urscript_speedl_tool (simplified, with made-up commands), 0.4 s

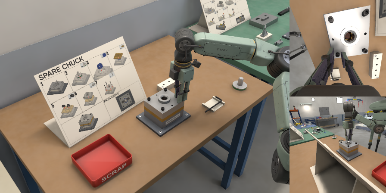R 136 761 949, 0 100 -1, -52 0 85, 21. Base. Camera 880, 0 63 78, 100 1 0

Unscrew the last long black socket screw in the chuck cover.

speedl(in_tool([0.000, 0.000, 0.000, 0.00, 0.00, 0.01]), a=5)
rq_move(255)
set_base([0.000, 0.000, 0.000])
